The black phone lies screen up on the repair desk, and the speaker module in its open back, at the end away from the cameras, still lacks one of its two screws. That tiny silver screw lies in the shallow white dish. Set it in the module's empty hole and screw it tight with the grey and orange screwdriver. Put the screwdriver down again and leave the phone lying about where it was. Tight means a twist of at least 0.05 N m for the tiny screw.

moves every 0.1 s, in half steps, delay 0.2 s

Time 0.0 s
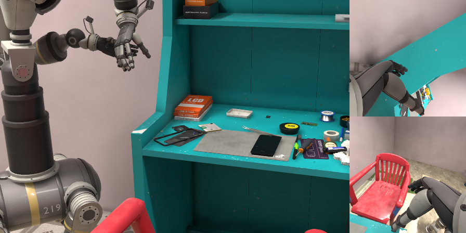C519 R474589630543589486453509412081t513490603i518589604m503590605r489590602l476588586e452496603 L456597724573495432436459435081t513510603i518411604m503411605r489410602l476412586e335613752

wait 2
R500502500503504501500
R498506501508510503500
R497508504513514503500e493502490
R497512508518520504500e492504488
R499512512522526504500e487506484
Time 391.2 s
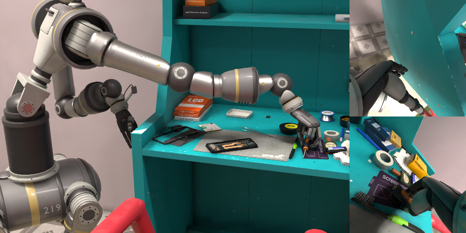C519 R600658626492599486586500450010t512527604i521548605m505551605r492536547l482535543e506606651 L463668675525541412469418453081t513510603i518411604m503411605r489410602l476412586e390663749

hold
L500500500
hold
Rt502508498i498495498
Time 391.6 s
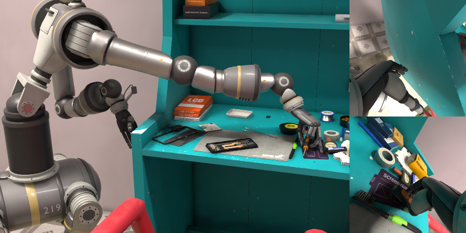C519 R600658627489598481586499450010t512527604i521548605m505551605r492536547l482535543e507604653 L463668675525541412469418453081t513510603i518411604m503411605r489410602l476412586e390663749

Rt501503499i499498499m500499499
Rt500499500i500501500m500501500
hold
Rt500499500i500501500m500501500
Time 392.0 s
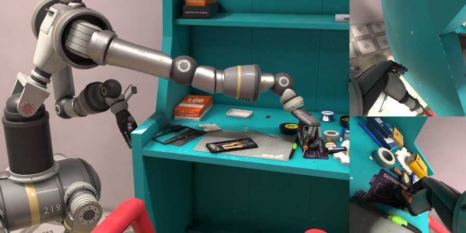C519 R600659627489598481586499450012t512526604i521549605m505552605r492536547l482535543e507604653 L464668675525541412469418453081t513510603i518411604m503411605r489410602l476412586e390663749

Ri500501500m500501500
Rt500497500i500503500m500503500
Rt500494500i500508500m500507500r500499502l500500501
Rt500492500i500511500m500508500r500499503l501498503
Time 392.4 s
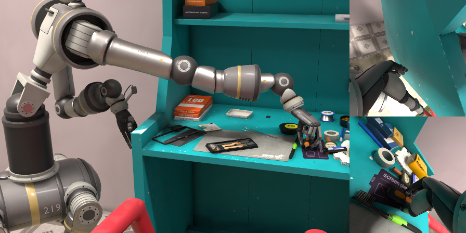C519 R600659627489598481586499450015t512525604i521551606m505553605r492536547l482535543e507604653 L464668675525541412469418453081t513510603i518411604m503411605r489410602l476412586e390663750

Ri499508500r500497504l500498504
Rt501497500r500499505l500499502
Rl500500501
Rr500500503l501500501
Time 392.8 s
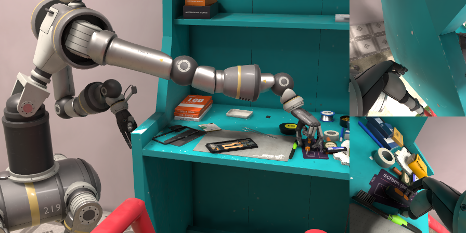C519 R600659627489598481586499450031t512517604i520561606m506561605r492534551l482533546e507604653 L464668675525541412469418453081t513510603i518411604m503411605r489410602l476412586e390663750

hold
Rr500500502l500500501
Rl500500501
Rl500500501
Rr500500501l500500501
R500494500l500500501
R499486498t500499500i500502500m500501500l500500501
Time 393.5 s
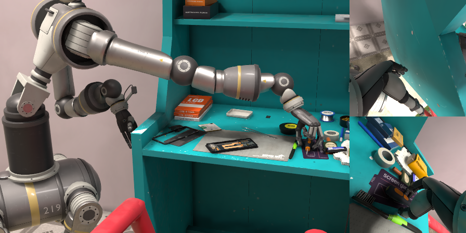C519 R600659627489598481586499450031t513517604i520561606m506561605r492534555l482533548e507604653 L464668675525541412469418453081t513510603i518411604m503411605r489410602l476412586e390663749

R496476497t500497500i500504500m500503500l500500501
R494468496505500497500t500499500i500502500m500501500
R486464494514500493500t500496500i500504500m500504500
R475464490523500488500t500499500i500501500m500501500
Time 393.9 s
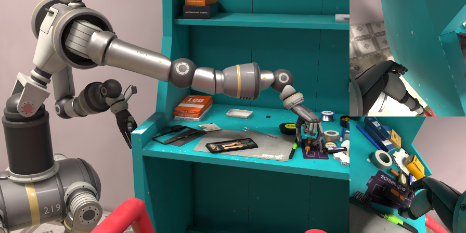C519 R600655626490598481586499450035t513516604i520563606m506563605r492534556l482533549e506605651 L464668675525541412469418453081t513510603i518411604m503411605r489410602l476412586e390663749

R466464486528500485500t500495500i500504500m500504500
R464464487530500484500t500493500i500506500m500506500
R472472490524500485500t500491500i500509500m500509500
R481482494517498489500t500493500
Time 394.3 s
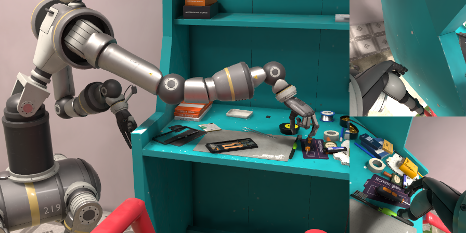C519 R594646624501600501586500450043t512512604i520567606m506567605r492534556l482533549e495615634 L464668675525541412469418453081t513510603i518411604m503411605r489410602l476412586e390663750

R492492497
R497498499
R500500500
hold
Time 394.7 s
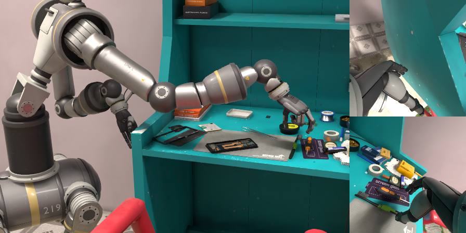C519 R591643624506599509587499450057t512505604i520574606m506574605r492534556l482533549e491618629 L464668675525541412469418453081t513510603i518411604m503411605r489410602l476412586e390663749

hold
R499502498500502500500
R494504496503504501500
R487506493503508501500
R481508489504512498500
R476512488504514498500
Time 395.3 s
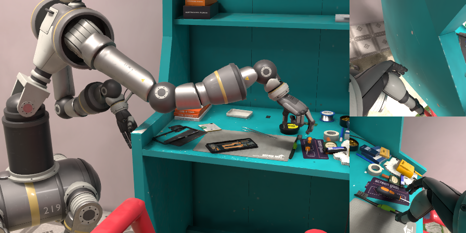C519 R591644623506599509586500449057t512505604i520574606m506574605r492534556l482533549e491618629 L464668675525541412469418453081t513510603i518411604m503411605r489410602l476412586e390663749

R469514484504518498500e472512472
R462514483505520497500e465512466
R457514482507522496500e459512465
R452512482507526496500e457510464
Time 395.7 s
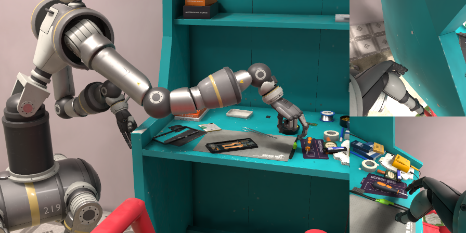C519 R586646621508599511580500440057t512505604i520574606m506574605r492534556l482533549e486621625 L464668675525541412469417453081t513510603i518411604m503411605r489410602l476412586e390663749

R447510484504526495500e455508460
R444506488504526494500e451504458
R442502492505528493500e451498458
R439498495505528493500e451492458
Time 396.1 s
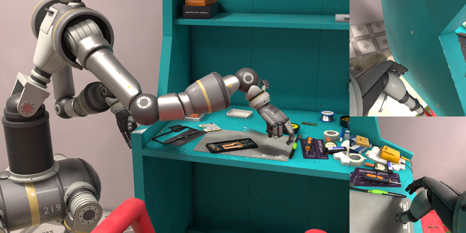C519 R574649617515598513566500425057t512505604i520574606m506574605r492534556l482533549e474623614 L464668675525541412469417453081t513510603i518411604m503411605r489410602l476412586e390663750

R437498501504526491500e451488458
R437496508504524491500e452482459
R437494512503522492500e456476462
R437492517502520490500e459472465
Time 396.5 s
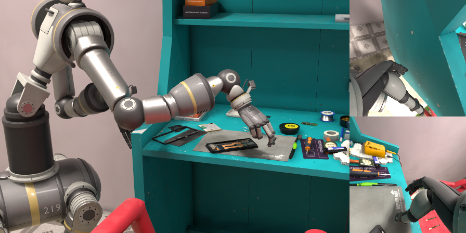C519 R563648616523596513551499414057t512505604i520574606m506574605r492534556l482533549e465622607 L464668675525541412469418453081t513510603i518411604m503411605r489410602l476412586e390663749

R439494522503518489500e466470468
R441496526504516491500e469468471
R442496527504514491500e477468476
R445496528504512494500e480468479
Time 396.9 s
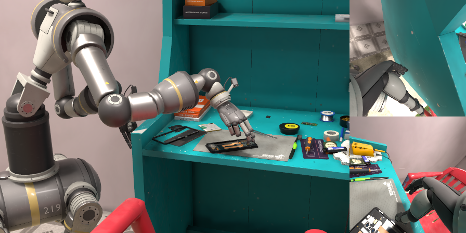C519 R548647621534594511536498407057t512505604i520574606m506574605r492534556l482533549e455615598 L464668675525541412469417453081t513510603i518411604m503411605r489410602l476412586e390663749

R451498527504510494500e486470482
R455498526504508494500e488472486
R460500523503506496500e492476488
R467498519504504498500e495478491
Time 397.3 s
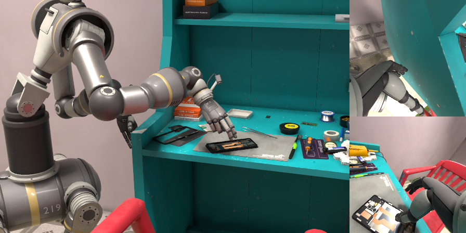C519 R536646627540591510528498404057t512505604i520574606m506574605r492534556l482533549e451608594 L463668675525541412469417453081t513510603i518411604m503411605r489410602l476412586e390663749

R474500515504502498500e495486494
R483500511502502499500e495494496
R489500505502502499500e500496500
hold
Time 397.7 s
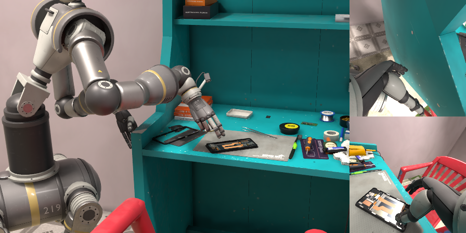C519 R530646631542590511526500403057t512505604i520574606m506574605r492534556l482533549e450605593 L464668675525541412469418453081t513510603i518411604m503411605r489410602l476412586e390663749

hold
hold
hold
Rt500499500i499501500m500499500
Rt500496500i498505500m499489497
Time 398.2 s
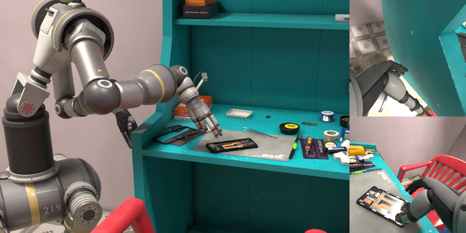C519 R529646632543590511525500403057t512505604i520574606m506574605r492534556l482533549e450605592 L464668675525541412469418453081t513510603i518411604m503411605r489410602l476412586e390663749

Rt500490500i495510500m498474484
Rt500487499i494513498m499465465
Rt500489499i495510498m501474462
hold
Rt500497499
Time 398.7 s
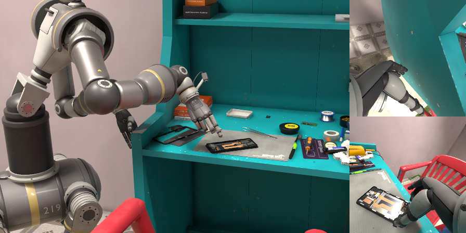C519 R529646632543590511525500403058t512494604i515586605m504542582r492534556l482533549e450605592 L464668675525541412469418453081t513510603i518411604m503411605r489410602l476412586e390663749

Rm500500496
hold
hold
hold
hold
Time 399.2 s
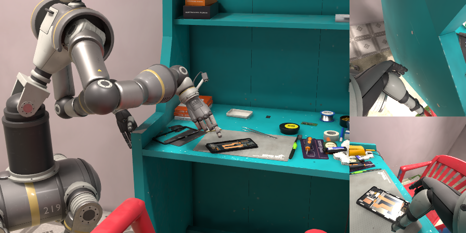C519 R529646632543590511525500403061t512489603i513588604m505537562r492534556l482533549e450605592 L464668675525541412469418453081t513510603i518411604m503411605r489410602l476412586e390663749

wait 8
R500502500
R500510500
R500522500
R500536500
R500544500
R501544502e510496502
